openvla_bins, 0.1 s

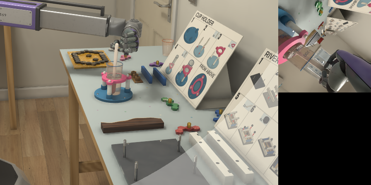R -85 -156 1652, -71 25 -66, 71 29 -64, 0, tips 17 36 105, 19 57 103, 7 33 70, -8 29 64, -17 31 56. Base. Camera 659, 4 -93 -37

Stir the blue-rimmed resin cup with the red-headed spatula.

130 126 132 128 128 128 0 128 128 128 128 128 128 128 128 128 128 128 128 128 128 128 128 128 128
